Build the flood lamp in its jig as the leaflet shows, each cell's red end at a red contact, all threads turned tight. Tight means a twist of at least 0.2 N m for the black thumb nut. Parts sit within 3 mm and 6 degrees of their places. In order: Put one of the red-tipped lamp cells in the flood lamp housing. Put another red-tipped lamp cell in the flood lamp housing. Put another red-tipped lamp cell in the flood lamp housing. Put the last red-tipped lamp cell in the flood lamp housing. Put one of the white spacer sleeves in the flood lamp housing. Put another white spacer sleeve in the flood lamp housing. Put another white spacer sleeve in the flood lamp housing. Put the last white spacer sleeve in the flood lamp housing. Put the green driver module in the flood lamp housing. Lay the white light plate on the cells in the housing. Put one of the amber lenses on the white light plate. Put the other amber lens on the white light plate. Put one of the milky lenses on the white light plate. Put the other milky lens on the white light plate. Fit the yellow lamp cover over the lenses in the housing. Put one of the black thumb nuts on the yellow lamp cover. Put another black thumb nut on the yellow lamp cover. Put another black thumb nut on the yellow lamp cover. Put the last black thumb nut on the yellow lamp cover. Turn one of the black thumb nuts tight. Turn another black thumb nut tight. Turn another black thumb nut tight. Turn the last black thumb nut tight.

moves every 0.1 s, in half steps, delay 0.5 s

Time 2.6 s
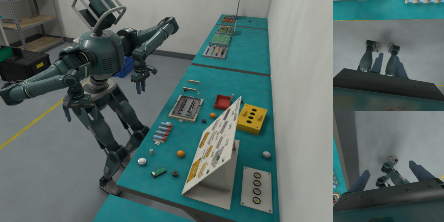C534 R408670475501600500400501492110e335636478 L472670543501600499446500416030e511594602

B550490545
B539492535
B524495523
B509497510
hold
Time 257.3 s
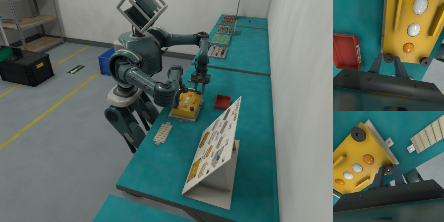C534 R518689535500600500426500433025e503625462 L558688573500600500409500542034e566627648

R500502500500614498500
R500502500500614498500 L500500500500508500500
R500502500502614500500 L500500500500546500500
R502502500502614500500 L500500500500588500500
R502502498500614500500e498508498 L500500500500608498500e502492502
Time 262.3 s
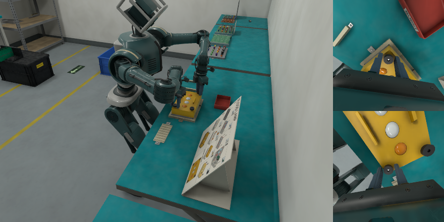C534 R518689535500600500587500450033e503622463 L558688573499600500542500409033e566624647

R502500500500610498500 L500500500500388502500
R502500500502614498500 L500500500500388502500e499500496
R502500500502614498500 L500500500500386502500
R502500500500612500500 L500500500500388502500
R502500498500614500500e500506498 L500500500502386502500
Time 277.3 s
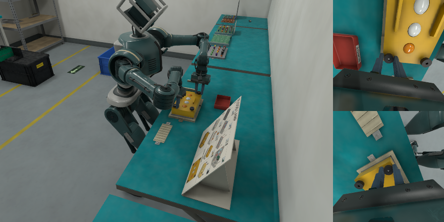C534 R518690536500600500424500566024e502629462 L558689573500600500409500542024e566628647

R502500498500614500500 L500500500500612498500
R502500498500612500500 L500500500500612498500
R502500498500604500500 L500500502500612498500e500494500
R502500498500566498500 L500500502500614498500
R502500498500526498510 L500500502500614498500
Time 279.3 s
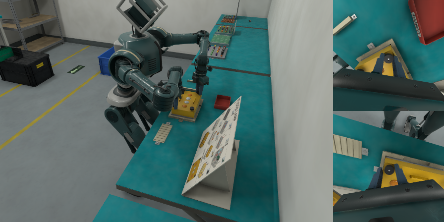C534 R518690535500600500475500597034e502631462 L558689573499600500539500408023e566624647

R500500500500388500500 L502500500498606498500
R500502500498388500500 L502500498500566498500
R500500500498386502500e505484503 L502500498500524498510
R500500500498386502500
R502498500500388500500 L500500500500492500500
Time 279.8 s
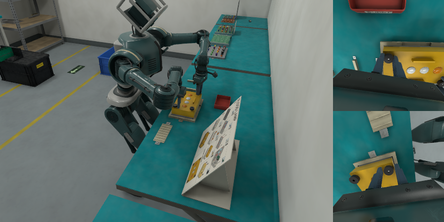C534 R518690535500600500404500527034e503628462 L558689574499600500440500420023e566623647

R500500500500388500500 L500500500500454500500
R500500500498396500500 L500500500500420500500e500498498
R500500500498434500500 L500500500500438500500
R500500500500474500500 L500500500500474500500
hold
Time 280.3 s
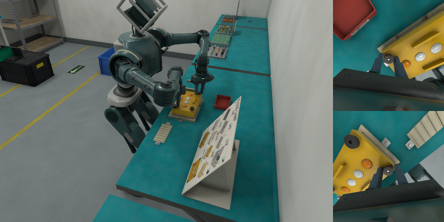C534 R518690535500600500428500430034e503625462 L558689573500600500409500459034e566624647

hold
R500500500500454500500e500492502 L500500500500456502500
R500500500498408500500 L500500500500408502500
R500500500498390500500 L500500500500388502500
R500500500498388502500 L500500500500388500500e500500500
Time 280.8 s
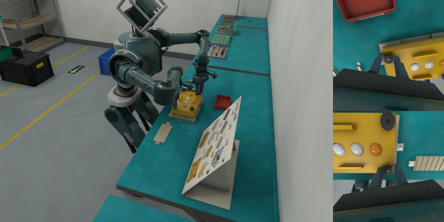C534 R518690535500600500491500400034e503624462 L558689573500600500434500425033e566623647

R500500500498386500500 L500500500500388500500
R500500500500396500500 L500500500500388502500
R500500500500434500500 L500500500500388502500
R502500500500476500466 L500500500500386502500e500500502
R500500500500496500500 L498500500500386502500
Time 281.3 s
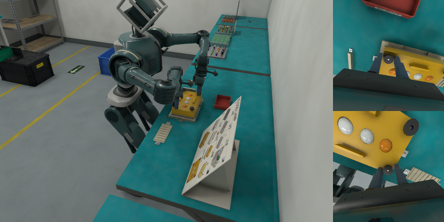C534 R518690535500600500543500410034e503623463 L558689573500600500481500402033e566624647

R500498500500508500500 L500500500500388502500
R502498500500544500500e500498500 L500500500500388502500
R502498500500584500500 L500500500500388502500e500498500
R502498500500604500500 L500500500500388502500
R502498498500608498500 L500500500502388500500
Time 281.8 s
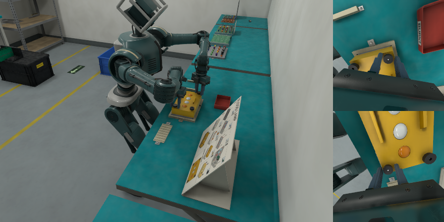C534 R518690535500600500592500460032e503622463 L558689573500600500575500434033e566625647

R502498498500610498500 L500502500502386502500
R502498498500610498500e500504500 L500500500500386502500
R502498498502608500500 L500500500500386502500
R502498498502610498500 L500500500500386502500
R502498498500610498500 L500500498500388502500
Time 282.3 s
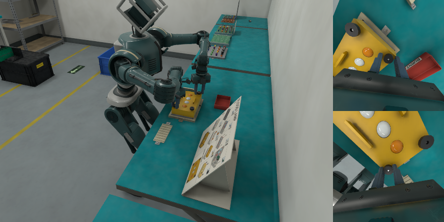C534 R518690536500600500562500421024e504622463 L558689573500600499595501531033e566625648

R502498498500608498500e498504498 L500500500502388502500e502498498
R502498498502608498500 L500500500502386502500
R502498498502608498500 L500500500500388500500
R502498498502610498500 L500500500500388502500
R502498498500610498500e497508495 L500500500500394502500
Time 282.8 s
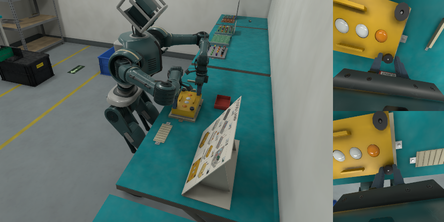C534 R518690536500600500468500405023e503625463 L558689573500600499520501598033e566627648

R502498498500610498500 L500500500500432500500
R502498498500608498500 L500500500500476500466
R502498498500608498500e500504500
R501498496500608498500 L500500500500508500500e500496500
R500498498500610498500 L502500500500544498500
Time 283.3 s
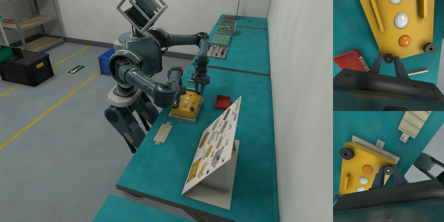C534 R518690536500600500403500475023e503627462 L558689573500600499426500567033e566628648

R500498498500610498500 L502500500500584498500
R500498498500610498500 L500500500500604498500
R500500498500608498500 L500500500500606498500
R500500498500610498500 L500500500500606498500
R500500498502604500500 L500500500500608498500e500494502
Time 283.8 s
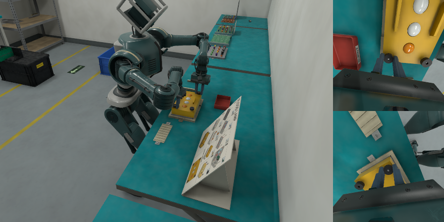C534 R518690536499600500426500567023e503629462 L558689573500600499410500544024e566628648

R500500498502570500500 L500500500498608498500
L500500502498608498500
R500500498498508500500 L500500502500608498500
L500500502500608498500e500492502
L501500504500608498500
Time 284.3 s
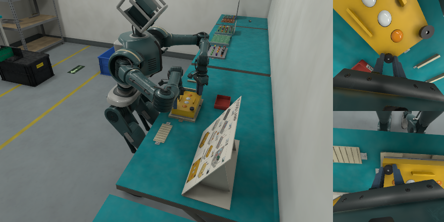C534 R518690536500600500513500599024e502633462 L558689573500600500477500597023e566627647

L501500504500608498500
L501500504500608498500
L501500504500606498500
L501500504502606498500e502490502
L503500503501608496500
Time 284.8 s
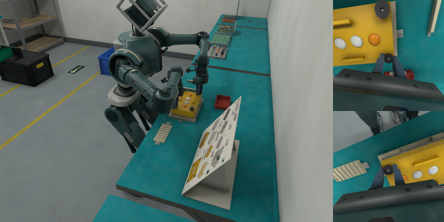C534 R518690536500600500543500590025e502634462 L558689573500600499569501573023e566626647

L503500503499608496500
L503500503499608496500
L503500503499606496500
L505500503499608496500
L505500503499608496500e499492504
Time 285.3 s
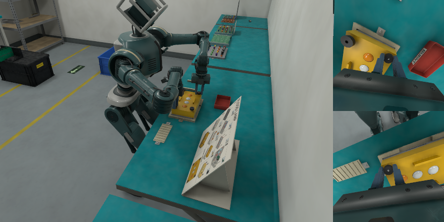C534 R518690536500600500543500590025e502634462 L558689573499600499598501482023e566625647

L505500503497610497500
L502500502497610497500
L502500502499604496500
L500500502500568498500
hold
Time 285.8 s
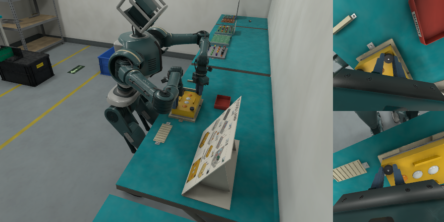C534 R518690536500600500543500590025e502634462 L558689573499600500540500408023e566625647

hold
L498500502502502500500
hold
hold
R500500498500532500500e500494500 L498500502500534500500
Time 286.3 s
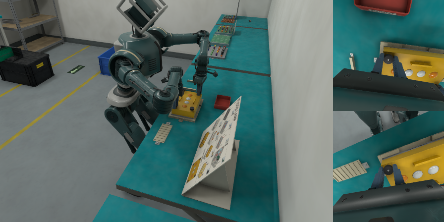C534 R518690536500600500543500590025e502634462 L558689573500600499457499410025e566624647

R500500498500560500500 L498500502500562500500
R500500498500548500500 L500500502500548500500
hold
hold
hold
L500500502500502500513
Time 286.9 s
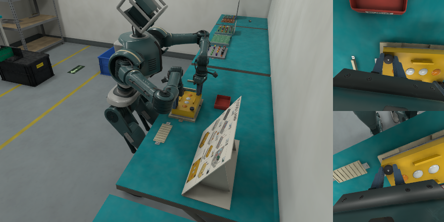C534 R518690536500600500550500586025e502634462 L558689573500600499447499415025e566624647

hold
L500500500500502500500
hold
L500498500500478500506
L500494500500440500500e500490498
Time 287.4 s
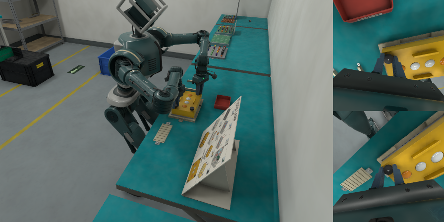C534 R518690536500600500568499574024e502634462 L558689573499600499431499428023e566624647

R500500498498500500512 L500490500500414500500
L500484500500404502500
R500498500500478500514 L498482500500402502500
R500494502500438500500 L500480500500402502500
R498488502500412500500 L498484502500404502500
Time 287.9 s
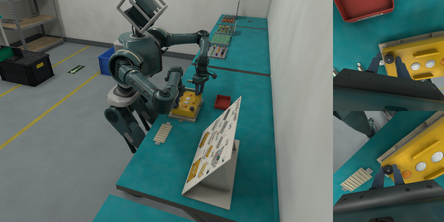C534 R518690536500600500568500574024e502634462 L558689573500600499435499424042e566624647

R498482500500402500500 L495488507500402502500e498488509
R500480500498402502500 L492494512500402502500
R502478500498402500500 L489496517502402502500
R502482498500404500500 L484500520502402502500
R503488493500404500500e495480497 L483500522500402502500
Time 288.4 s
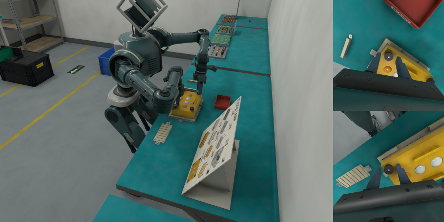C534 R518690535500600500552500585042e502633462 L558685573500600499514499401042e566622648

R508494488498402500500 L479500523500402502500e494500526
R513496483498402500500 L475500524500404502500e493492524
R514498478500402502500 L472500523500402500500
R515500476500404502500 L469502519502402502500
R521500475500402500500 L468500513500402502500
